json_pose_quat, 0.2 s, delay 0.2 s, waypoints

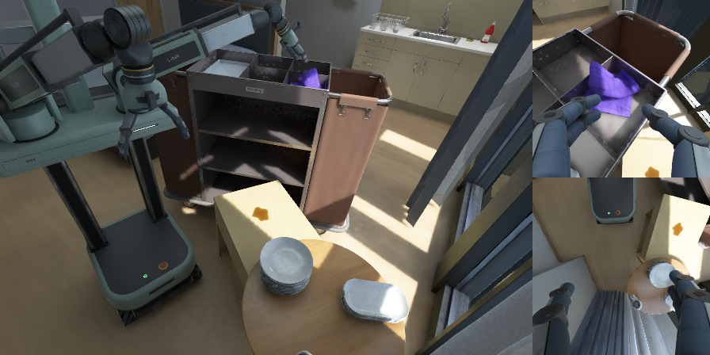R 547 65 1232, 0 0 -100, 0 100 0, 126, tips 0 -75 146, 12 74 147, -12 74 147. L 252 875 1233, 16 65 -75, 97 -24 0, 56, tips 0 37 145, 12 -36 146, -12 -36 146. Camera 1126 -104 1594, -56 52 -64, 65 76 6
{"right": {"position": [0.547, 0.065, 1.232], "rotation": [0.000, 0.000, 1.000, 0.000], "gripper": 0.126, "thumb": [0.000, -0.075, 0.146], "index": [0.012, 0.074, 0.147], "middle": [-0.012, 0.074, 0.147]}, "left": {"position": [0.252, 0.875, 1.233], "rotation": [0.219, -0.735, -0.576, -0.281], "gripper": 0.056, "thumb": [0.000, 0.037, 0.145], "index": [0.012, -0.036, 0.146], "middle": [-0.012, -0.036, 0.146]}}

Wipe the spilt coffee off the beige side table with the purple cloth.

{"right": {"position": [0.548, 0.065, 1.231]}, "left": {"position": [0.256, 0.954, 1.147], "rotation": [0.248, -0.742, -0.578, -0.232], "thumb": [0.000, 0.038, 0.145]}}
